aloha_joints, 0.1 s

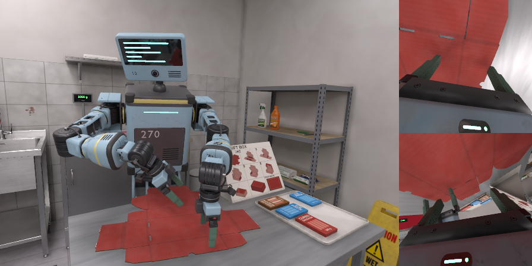R joints 90 26 -84 88 100 -54 -21, 499 22 126, -3 66 -75, -96 20 21, 110. L joints 93 0 -92 29 88 -81 -65, 620 94 33, -6 -1 -100, 99 -9 -6, 110. Torso joints 481. Base. Camera 1286 -147 480, -94 29 -16, 29 96 3
[1.628, -0.008, -1.613, 0.503, 1.533, -1.406, -1.141, 1.00, 1.566, 0.453, -1.462, 1.537, 1.751, -0.948, -0.360, 1.00, 0.481, 0.000, 0.000, 0.000]

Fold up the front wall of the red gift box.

[1.629, -0.005, -1.613, 0.508, 1.533, -1.406, -1.138, 1.00, 1.628, 0.374, -1.562, 1.495, 1.719, -0.972, -0.416, 1.00, 0.481, 0.000, 0.000, 0.000]
